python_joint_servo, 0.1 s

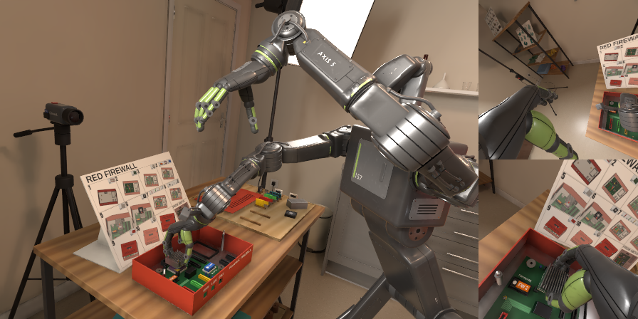R joints 78 1 -100 47 53 -74 106, 653 -51 57, 5 13 -99, 69 -72 -6, 44, tips 15 17 124, 24 76 126, 6 76 125, -10 43 56, -22 42 51. L joints 111 23 -69 73 71 -99 45, 578 122 478, 0 0 -100, -100 0 0, 96, tips 15 12 123, 21 -106 124, 4 -106 125, -13 -107 122, -28 -104 102. Torso joints 445. Base. Camera 708 723 568, -25 -93 -25, -97 23 11
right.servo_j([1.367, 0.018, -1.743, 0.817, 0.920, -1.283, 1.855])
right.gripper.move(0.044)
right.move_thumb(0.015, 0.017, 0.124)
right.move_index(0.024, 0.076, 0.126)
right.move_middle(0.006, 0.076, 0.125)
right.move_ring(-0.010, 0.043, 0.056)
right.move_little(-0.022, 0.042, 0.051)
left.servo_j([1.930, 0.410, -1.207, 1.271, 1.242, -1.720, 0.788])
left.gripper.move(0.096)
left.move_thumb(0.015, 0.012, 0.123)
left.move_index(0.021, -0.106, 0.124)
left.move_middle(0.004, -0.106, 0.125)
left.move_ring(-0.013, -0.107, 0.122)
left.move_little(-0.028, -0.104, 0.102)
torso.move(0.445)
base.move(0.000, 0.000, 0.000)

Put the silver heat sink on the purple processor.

right.servo_j([1.359, 0.015, -1.744, 0.808, 0.915, -1.276, 1.854])
right.gripper.move(0.029)
right.move_thumb(0.017, 0.046, 0.117)
right.move_index(0.022, 0.061, 0.123)
right.move_middle(0.006, 0.062, 0.121)
right.move_ring(-0.011, 0.043, 0.055)
right.move_little(-0.021, 0.041, 0.051)
